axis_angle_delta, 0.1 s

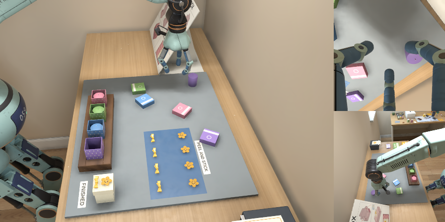R 644 14 100, 2 0 -100, 99 12 2, 55, tips 0 -36 147, 30 18 147, -31 18 146. Base. Camera 429 -859 673, 15 74 -66, 98 -19 1

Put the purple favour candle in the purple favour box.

position: 5.0 0.6 -1.1; rotation: -0.55 -0.65 0.53 3.5; gripper: 5.5; thumb: 0.0 0.0 0.0; index: 0.0 0.0 0.0; middle: 0.0 0.0 0.0
